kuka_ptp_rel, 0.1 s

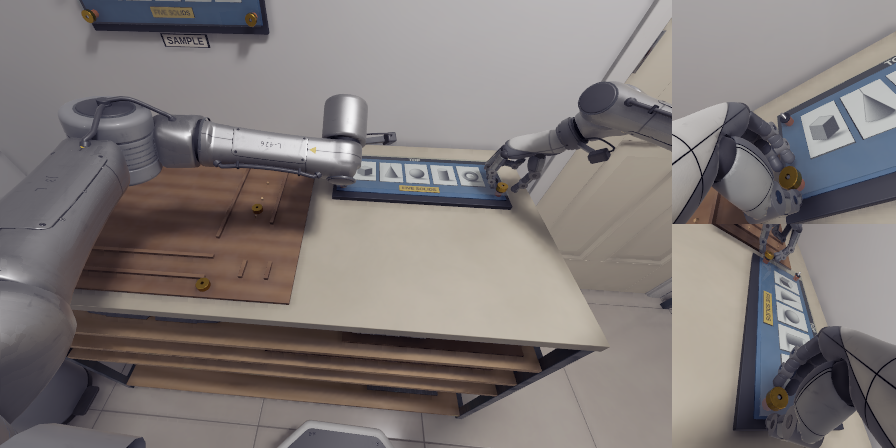R joints 66 66 -64 83 112 -58 -43, 713 -340 49, 1 -2 -100, 42 91 -1, 29, tips 15 28 134, 26 73 135, 7 73 135, -10 43 71. L joints 78 38 -82 103 46 -84 101, 704 51 49, 0 -1 -100, -97 -25 0, 30, tips 15 -28 134, 26 -74 135, 7 -73 135, -11 -44 71. Torso joints 593. Base. Camera 134 7 509, 66 7 -75, 11 -99 0

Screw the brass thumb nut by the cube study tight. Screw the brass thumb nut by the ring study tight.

R: PTP_REL {A1 1.40, A2 -3.89, A3 1.27, A4 -7.23, A5 1.30, A6 -9.03, A7 -11.84}
R: GRIP(21.8)
R: SET_thumb({thumb_x 0.4, thumb_y 2.1, thumb_z 0.0})
R: SET_index({index_x 0.0, index_y -2.0, index_z 0.0})
R: SET_middle({middle_x 0.0, middle_y -2.0, middle_z 0.0})
L: PTP_REL {A1 0.38, A2 -3.09, A3 0.83, A4 -3.46, A5 2.67, A6 -6.44, A7 8.15}
L: GRIP(21.8)
L: SET_thumb({thumb_x 0.5, thumb_y -1.5, thumb_z 0.0})
L: SET_index({index_x 0.0, index_y 2.0, index_z 0.0})
L: SET_middle({middle_x 0.0, middle_y 2.0, middle_z 0.0})
